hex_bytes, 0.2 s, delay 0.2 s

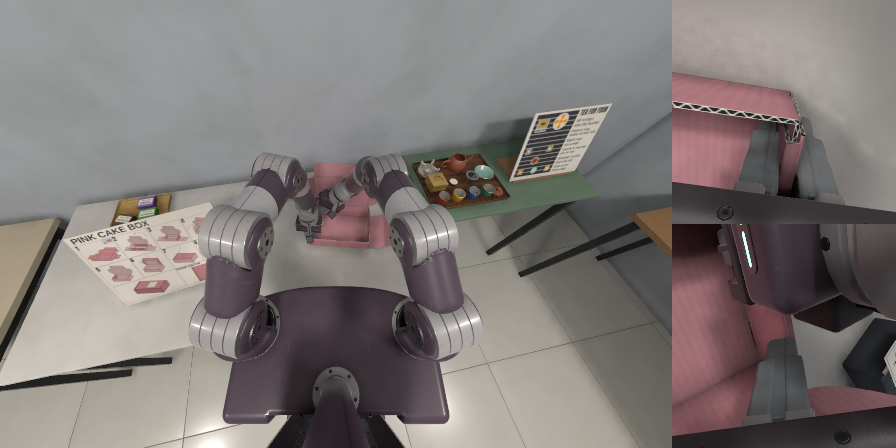R -75 769 504, -60 80 4, -80 -60 7, 0. L -105 832 423, -4 100 -4, -100 -4 8, 14. Base. Head 0 60. Camera 861, 0 87 50, 100 0 0

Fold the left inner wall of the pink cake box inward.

8097F4810800800800FF5800800800800800800E97800800800800800
